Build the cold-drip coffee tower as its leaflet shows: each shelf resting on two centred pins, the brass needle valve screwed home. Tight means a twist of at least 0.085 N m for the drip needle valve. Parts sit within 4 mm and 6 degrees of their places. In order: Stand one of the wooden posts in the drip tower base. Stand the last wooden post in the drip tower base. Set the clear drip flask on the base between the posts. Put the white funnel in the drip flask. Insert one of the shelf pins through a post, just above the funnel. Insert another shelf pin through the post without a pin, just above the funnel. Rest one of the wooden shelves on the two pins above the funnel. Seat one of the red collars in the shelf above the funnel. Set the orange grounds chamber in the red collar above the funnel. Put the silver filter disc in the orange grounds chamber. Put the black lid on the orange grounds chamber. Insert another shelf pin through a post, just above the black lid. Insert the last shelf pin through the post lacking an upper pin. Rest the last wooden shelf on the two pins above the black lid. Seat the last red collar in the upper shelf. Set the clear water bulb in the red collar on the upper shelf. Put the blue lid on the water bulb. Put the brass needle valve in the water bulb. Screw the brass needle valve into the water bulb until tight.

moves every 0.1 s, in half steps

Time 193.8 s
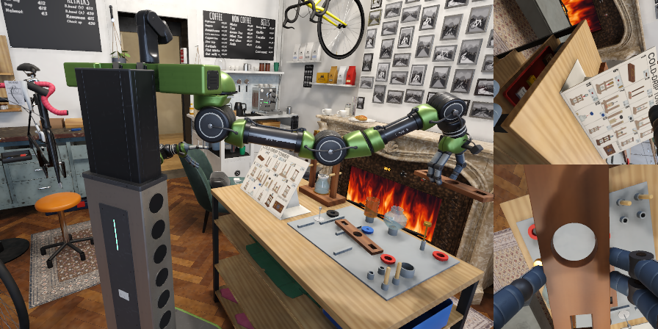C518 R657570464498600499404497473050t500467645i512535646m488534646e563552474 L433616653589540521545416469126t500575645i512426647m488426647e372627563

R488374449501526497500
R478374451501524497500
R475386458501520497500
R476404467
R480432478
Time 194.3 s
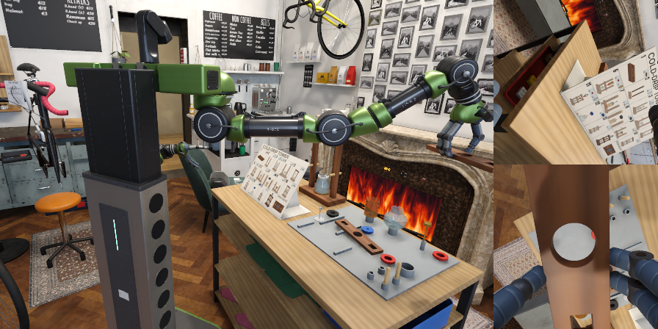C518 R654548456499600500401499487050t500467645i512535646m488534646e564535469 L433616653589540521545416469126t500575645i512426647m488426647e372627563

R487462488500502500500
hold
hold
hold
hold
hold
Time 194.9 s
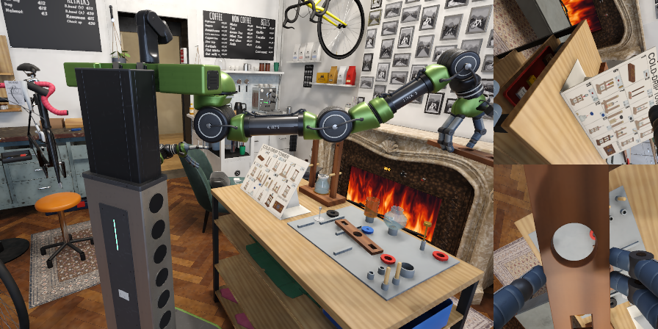C518 R653544454499600500401499488050t500467645i512535646m488534646e563532468 L433616653589540521545416469126t500575645i512426647m488426647e372627563

hold
R495496498
hold
R493496498
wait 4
B504504503
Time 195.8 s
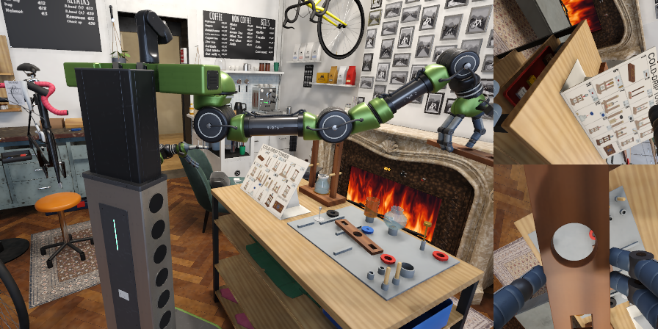C518 R653544454499600500401499488050t500467645i512535646m488534646e563532468 L433616653589540521545416469126t500575645i512426647m488426647e372627563

B510510508
B518518514
B524525520
B530532525
R494494507 B535537530
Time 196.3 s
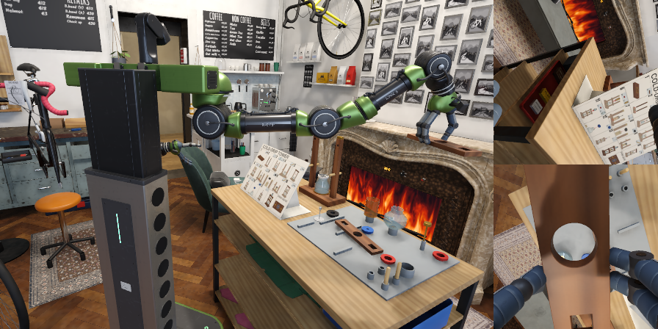C518 R649544483499600500402499482050t500467645i512535646m488534646e559533492 L418616668588540526547416471126t500575645i512426647m488426647e363627575

B540542533
B543545536
B544548537
B545549538
B545549539
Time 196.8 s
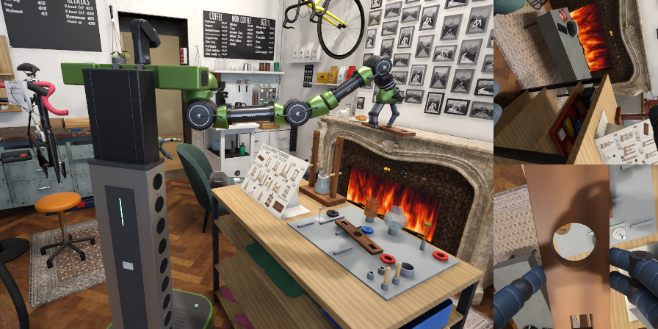C518 R635544547499600500405499469050t500467645i512535646m488534646e544532543 L380616699583540538550416478126t500575645i512426647m488426647e338627598

B544547538
B542544535
B539540532
B534536529
B528530524
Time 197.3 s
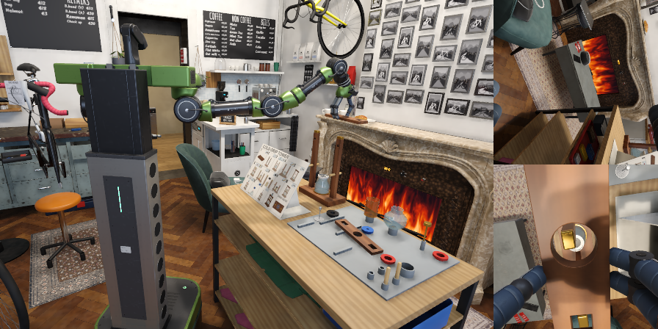C518 R613544606499600499410499457050t500467645i512535646m488534646e524532589 L341616723578540549552416485126t500575645i512426647m488426647e312627617

B522524519
L500496494 B516516513
B509509507
hold
hold
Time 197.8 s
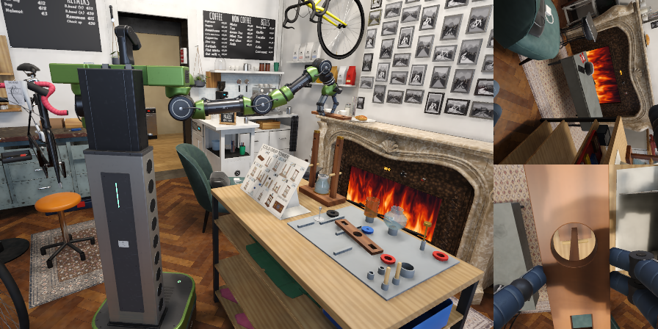C518 R603543624499600499412499453050t500467645i512535646m488534646e515532604 L326616729576540552553416487126t500575645i512426647m488426647e303627622

hold
hold
hold
hold
hold
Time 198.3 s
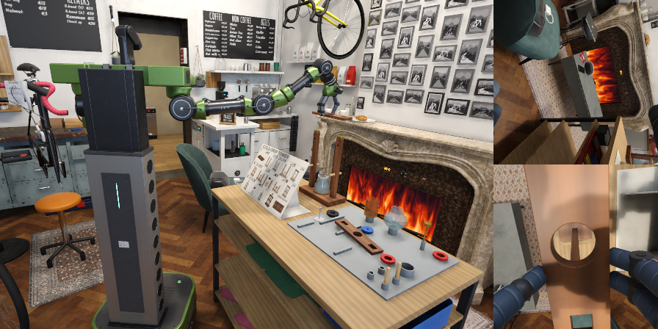C518 R604543624499600499412499453050t500467645i512535646m488534646e516532604 L327616729576540552553416487126t500575645i512426647m488426647e303627623

hold
hold
hold
hold
hold
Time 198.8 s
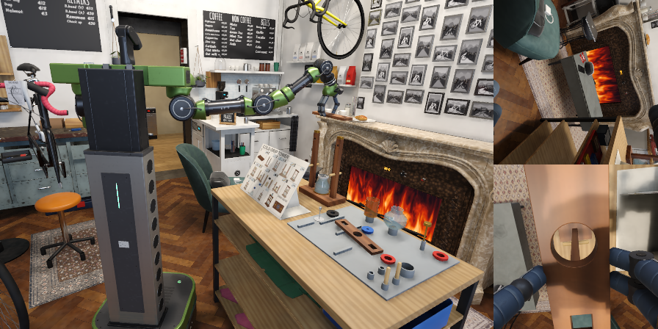C518 R604544623499600500412499453050t500467645i512535646m488534646e516532604 L327616729576540552553416487126t500575645i512426647m488426647e303627623

R495518504
R495540509498498501500
R495566515
R496578517498498501500
R495574515497498499500
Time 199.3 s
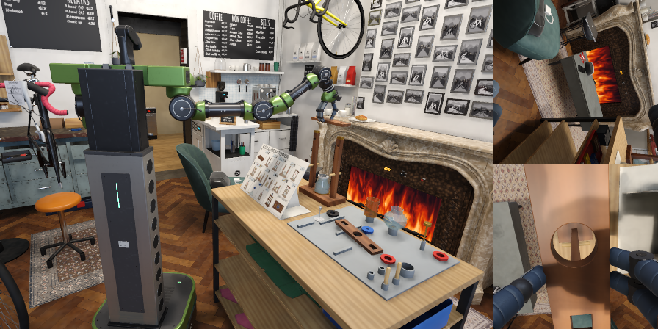C518 R604551625499600499412498452050t500467645i512535646m488534646e515541605 L327616729576540552553416487126t500575645i512426647m488426647e303627623

R497560508
R497542503
R496530500
hold
hold
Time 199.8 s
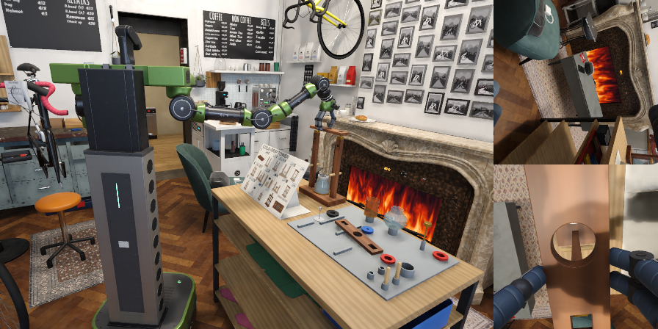C518 R604563627499600498413498452050t500467645i512535646m488534646e514550606 L327616729576540552553416487126t500575645i512426647m488426647e303627623

hold
hold
R499502496
R500508496
R500514496
R499516496
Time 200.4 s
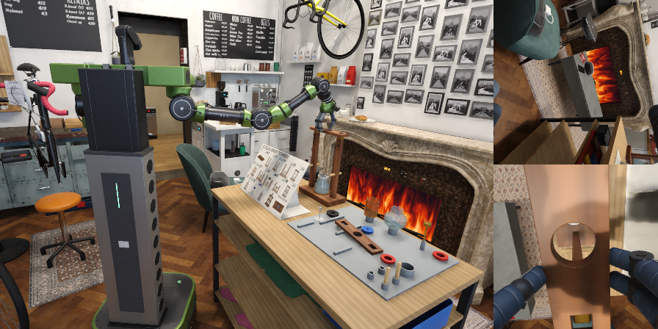C518 R604565627499600498413498452050t500467645i512535646m488534646e514550606 L327616729576540552553416487126t500575645i512426647m488426647e303627623

R497518497
R497522497t500518496i500483496m500482496
R497532497
R497544497
R497556499
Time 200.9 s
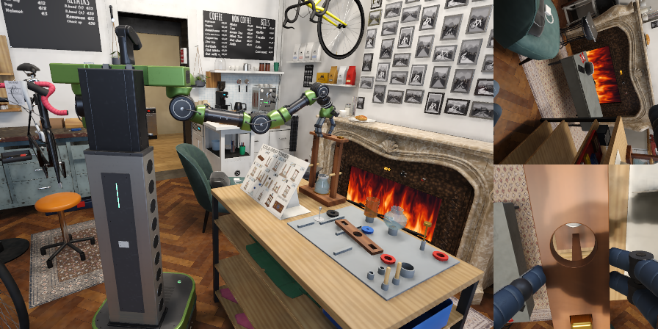C518 R604573627499600498413498452050t500467645i512534646m488534646e513555606 L327616729576540552553416487126t500575645i512426647m488426647e303627623

R497562499
R497562499
R497560497
R497560497501500497500
R497562497
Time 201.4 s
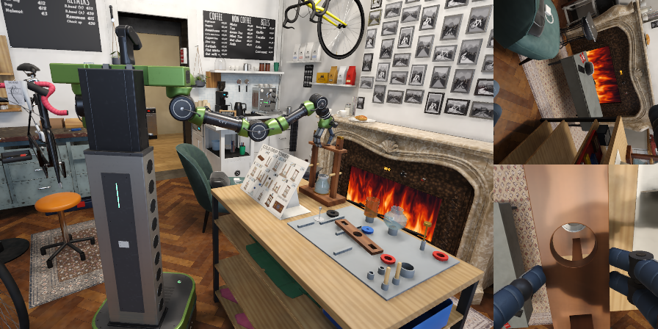C518 R604587627500600498413499452050t500467645i512534646m488534646e511565605 L327616729576540552553416487126t500575645i512426647m488426647e303627623

R497562499
R497562499
R497562499
R497560497
R497560497
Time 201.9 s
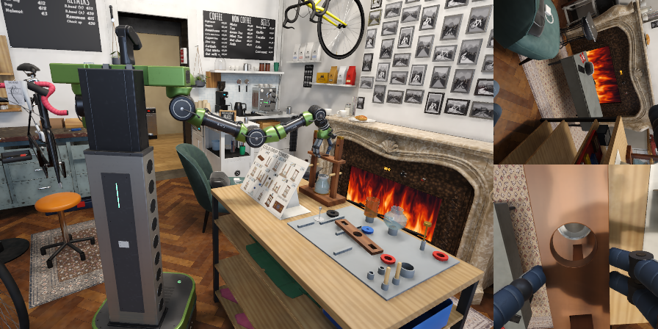C518 R604601627500600498413499452050t500467645i512534646m488534646e508573605 L327616729576540552553416487126t500575645i512426647m488426647e303627623

R497560497
R497560499
R497556499
R497544499
R497530499
